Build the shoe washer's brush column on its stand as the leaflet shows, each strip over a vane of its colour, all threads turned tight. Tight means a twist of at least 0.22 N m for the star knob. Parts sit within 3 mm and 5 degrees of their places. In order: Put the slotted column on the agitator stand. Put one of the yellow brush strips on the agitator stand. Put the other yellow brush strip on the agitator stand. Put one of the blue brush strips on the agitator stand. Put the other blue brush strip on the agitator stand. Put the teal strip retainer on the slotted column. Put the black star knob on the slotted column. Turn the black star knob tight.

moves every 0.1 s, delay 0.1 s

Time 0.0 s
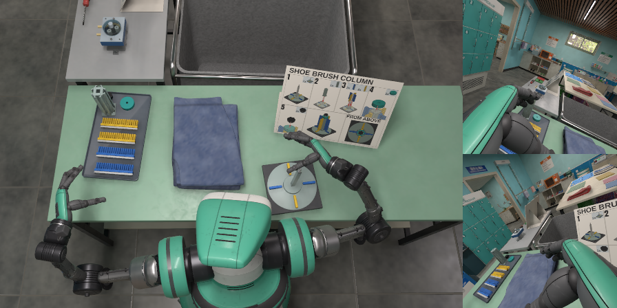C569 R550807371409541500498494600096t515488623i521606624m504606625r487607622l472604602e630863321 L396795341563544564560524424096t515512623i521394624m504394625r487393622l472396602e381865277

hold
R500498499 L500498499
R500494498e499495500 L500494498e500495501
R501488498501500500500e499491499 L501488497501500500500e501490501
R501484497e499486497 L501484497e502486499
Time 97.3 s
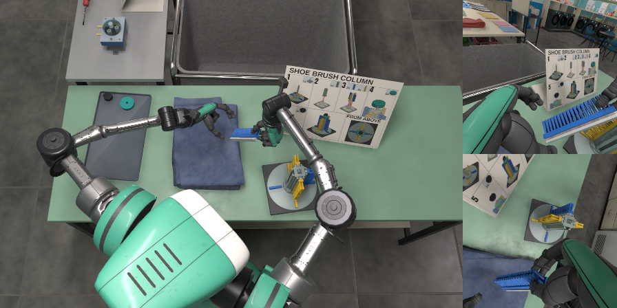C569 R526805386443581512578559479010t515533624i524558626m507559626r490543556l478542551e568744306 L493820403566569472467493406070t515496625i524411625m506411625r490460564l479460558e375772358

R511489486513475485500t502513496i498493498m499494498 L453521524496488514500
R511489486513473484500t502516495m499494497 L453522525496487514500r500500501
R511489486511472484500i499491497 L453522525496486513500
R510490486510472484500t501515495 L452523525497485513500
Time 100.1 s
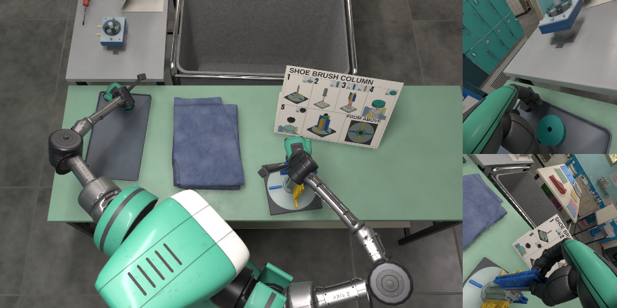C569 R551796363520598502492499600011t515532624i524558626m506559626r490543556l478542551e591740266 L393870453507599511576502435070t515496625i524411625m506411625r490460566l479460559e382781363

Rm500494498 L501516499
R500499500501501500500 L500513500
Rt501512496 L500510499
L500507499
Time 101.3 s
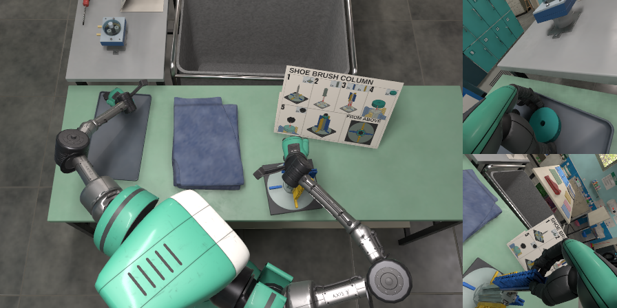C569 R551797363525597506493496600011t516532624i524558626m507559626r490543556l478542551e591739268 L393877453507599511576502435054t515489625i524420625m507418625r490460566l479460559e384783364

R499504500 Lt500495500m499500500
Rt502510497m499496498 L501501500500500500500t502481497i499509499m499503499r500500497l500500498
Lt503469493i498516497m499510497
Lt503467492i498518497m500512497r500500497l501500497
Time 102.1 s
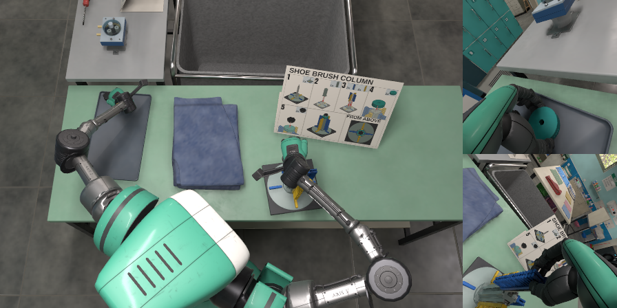C569 R550798363525597506492496600011t516532625i524558626m507559626r490543556l478542551e591740268 L393877453507599511576502435047t515485625i525422626m506423625r490460561l479460556e384783364

L500476500
Rt501510497 L500473500t503467491i498519496m500514496r500499497l500499498
L500475500
L500481500t503469492m500513497l500499498
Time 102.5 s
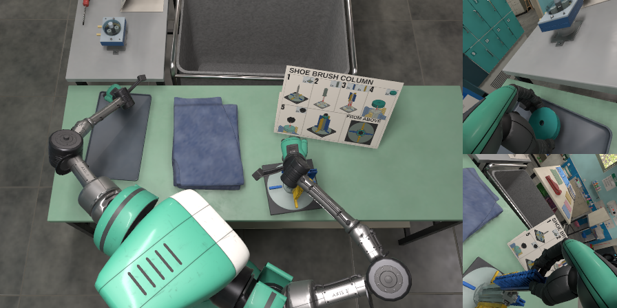C569 R550798363525597506492496600011t516532625i524558626m507559626r490543556l478542551e591740268 L393867453508599511576501435048t515485625i524422625m506423625r490460558l479460553e380779361

Rm499496498 L501488500i498518496r499499499l500499498
L500494500t503470493i498518497m500512497
Lr499499499
Rt502511497
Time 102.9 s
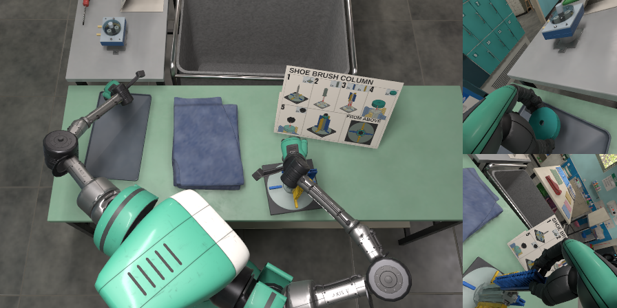C569 R550798363525597506492496600011t516532625i524558626m506559626r490543556l478542551e591740268 L394863453508599511576501435048t515485625i524422625m506423625r490458557l478458551e379778361

Rm500495498
Rt502512497 Lt502471493i498517496r500499499
R501500500499500500500i498494498 Lm500511497
Re498496501 Lt502472494i497517497
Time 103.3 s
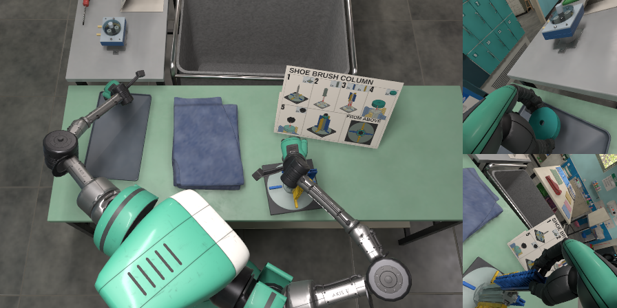C569 R550798363525597506492496600011t516532625i524558626m507559626r490543556l478542551e591740268 L394863453508599511576501435048t515485625i525422626m506423625r490458556l478458551e379778361

R500499500499500500500 Lt502471493r500499500
R500498500499500500500t501510497m499496498
R500499500499500500500 Lt503470493i498518497m500512497
hold
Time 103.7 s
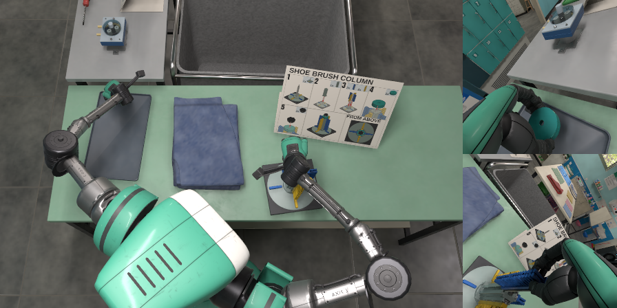C569 R551798363525597504492498600011t516532625i523558626m506559625r490543556l478542551e590739268 L394863453508599511576501435048t515485624i524422626m506423625r490457556l478458551e379778361

Lt503469492i498519496m501513497
Rt501511497
hold
R499499499
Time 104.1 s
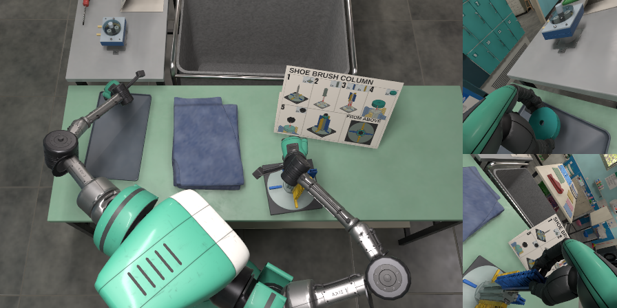C569 R551798363526597503492499600011t516532625i523558626m506559625r490543556l478542551e590739268 L394863453508599511576501435048t515485624i524422626m506423625r490457556l478458551e379778361

R498500498
hold
R500502499
R500503500 Lt502470493
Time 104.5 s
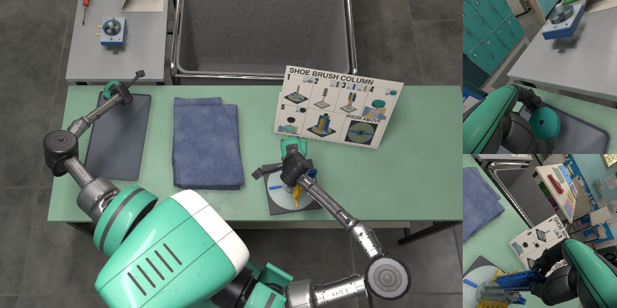C569 R550798363526597503492498600011t516532625i523558626m506559625r490543556l478542551e590739268 L394863453508599511576501435048t515485624i524422626m507423625r490457556l478458551e379778361

R500504500
R500505499
R500507499t501512496m500495498
R501508499t501514496i499493498
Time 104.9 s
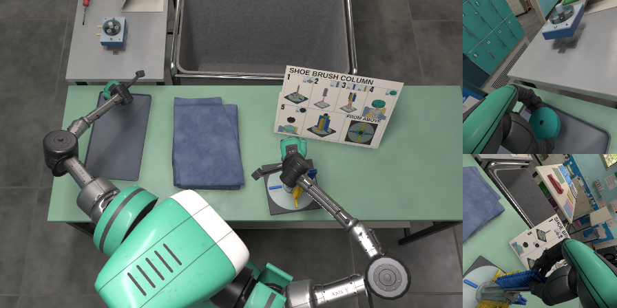C569 R550799363526597504492498600011t516532625i523558626m506558625r490543556l478542551e590739269 L394863453508599511576501435048t515485624i524422625m507423625r490457556l478458551e379778361

R502508500t501516495i499491497m500494498
R502508500t502519494i499490497m500492497
hold
hold
Rt501518494m499493497
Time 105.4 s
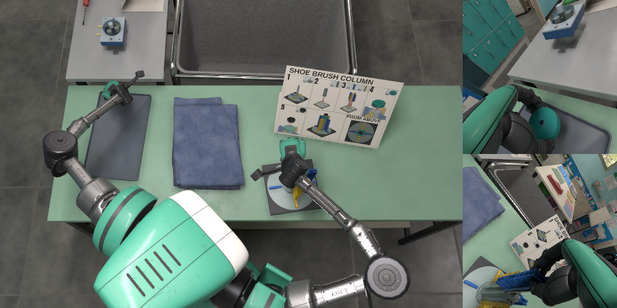C569 R549800363526597504492498600010t516533624i524557626m507558625r490543556l478542551e590739269 L393863453508599511576501435048t515485624i524422625m507423625r490457556l478458551e379778361

R503507499t501517495i498491497m499494498 Lt503471494i498518497m500512497
R503504500t501516495
R503501500i498492497
R501496500
R500491499t501515495m499495498
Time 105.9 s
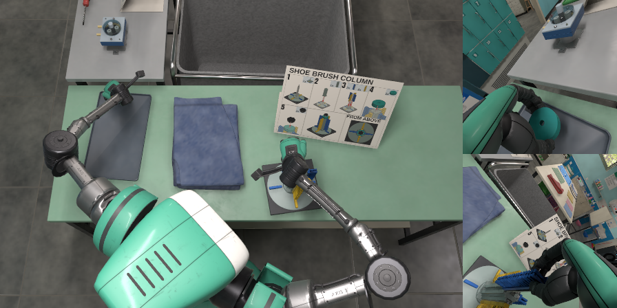C569 R550799363526597504492498600010t515532624i524558626m507558625r490543556l478542551e590739269 L394863453508599511576501435048t515486625i524422626m507423625r490457556l478458551e379778361

R499492499t501513496i499493497
R499497500t501510497i499494498m500496498
R499502500
R500504500t501512496
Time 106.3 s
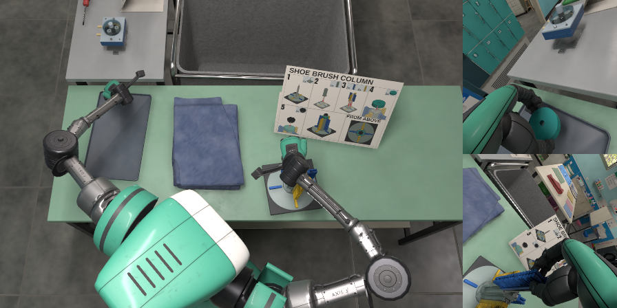C569 R550798363526597503492498600011t515532624i524558626m507559625r490543556l478542551e590739269 L394863453508599511576501435048t515486625i524422626m507423625r490457556l478458551e379778361

hold
hold
Rt502513497i498493498m499495498
Rt502514496i498492497
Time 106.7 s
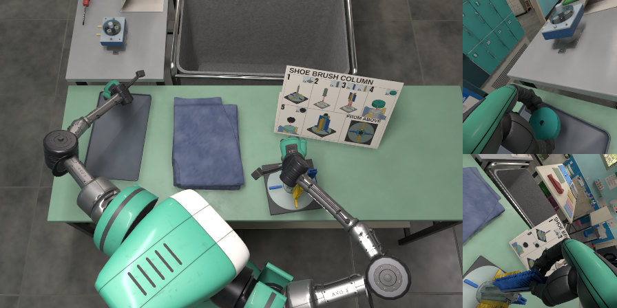C569 R550798363526597503492499600011t515533624i524558626m507559626r490543556l478542551e590739269 L394863453508599511576501435048t515486625i524422626m507423625r490457556l478458551e379778361

Rm499494497
R500499501t502513496m500494498
R500499502i499493498
R500499503
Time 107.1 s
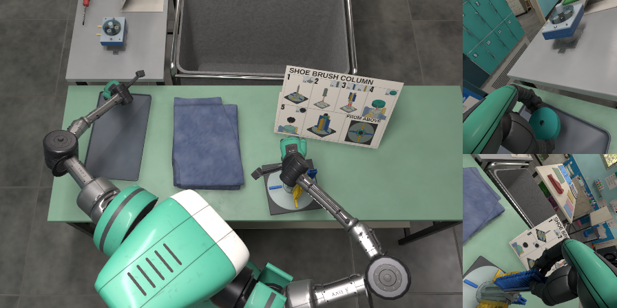C569 R550798363526597503492499600011t515533624i523558626m507559626r490543556l478542551e590739269 L394863453508599511576501435048t515486625i524422626m507423625r490457556l478458551e379778361

R501499503 Lt504470493
Rt501511497m499495498
R500499500t501510497
Ri499493498m499496498 Lt503469493i497518496
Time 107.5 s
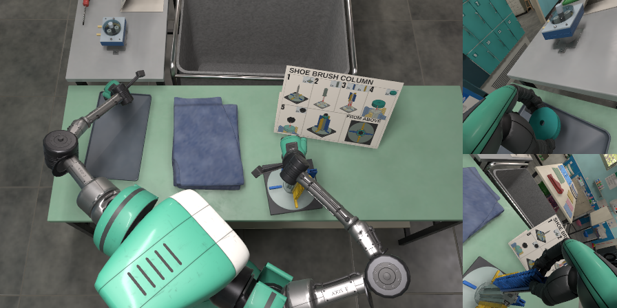C569 R550798364525597503492499600011t516533624i524558626m506559626r490543556l478542551e590739269 L394863453508599511576501435048t516486624i524422626m507423625r490457556l478458551e379778361

Rt501509497i499494498
Rt501510497
R500500499 Lt503468492i498519496m500512497
R500502499t501512497i499494498
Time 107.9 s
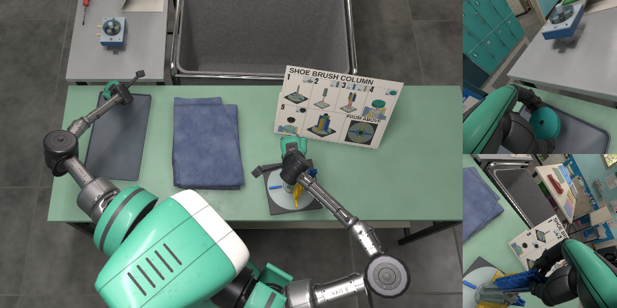C569 R550798364526597503492499600011t516532624i524558626m506559626r490543556l478542551e590739269 L394863453508599511576501435048t516486625i524422626m507423625r490457556l478458551e379778361

R500503500
R500503500m500495498
R500504499i499493498
R500504499
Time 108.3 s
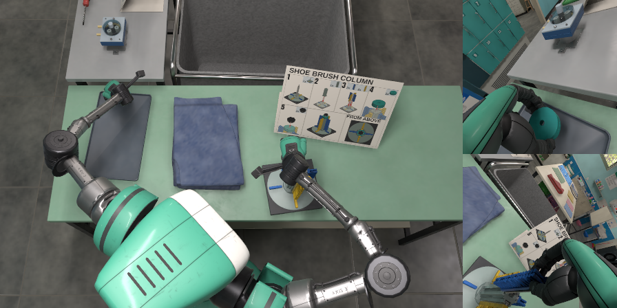C569 R550799364526597503492498600011t515532625i524558626m506559626r490543556l478542551e590739270 L394863453508599511576501435048t516486624i524422626m507423625r490457556l478458551e379778361

R500504500t501511497i499494498m500496498
R500503500t501510497e499497500
Lt502469493
hold
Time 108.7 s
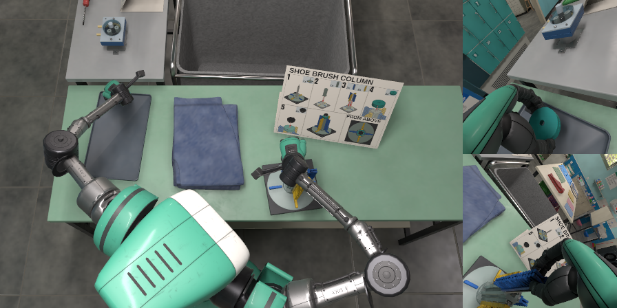C569 R550801364526597503492499600011t515532625i524558626m507559625r490543556l478542551e590739270 L394863453508599511576501435048t516486624i524422626m507423625r490457556l478458551e379778361

hold
R501508499t501511497
R501518499500500501500 Lt502470493i497518496
R501529498500499501500
